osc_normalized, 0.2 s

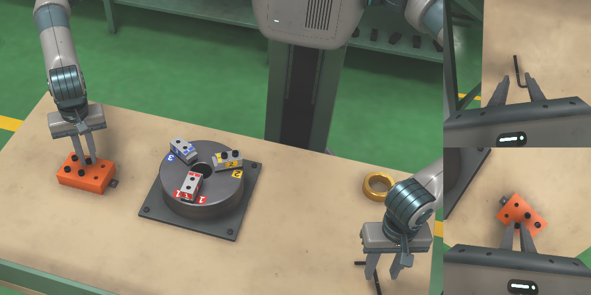R 576 -444 52, 0 0 -100, 56 -83 0, 16. L 679 315 45, 0 0 -100, 32 -95 0, 44. Base. Camera 1361 171 1137, -63 -20 -75, -30 95 -1

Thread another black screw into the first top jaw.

[0.002, 0.001, 0.151, 0.000, 0.000, 0.000, 0.99, 0.000, 0.000, 0.000, 0.000, 0.000, 0.000, 0.31, 0.000, 0.000, 0.000]
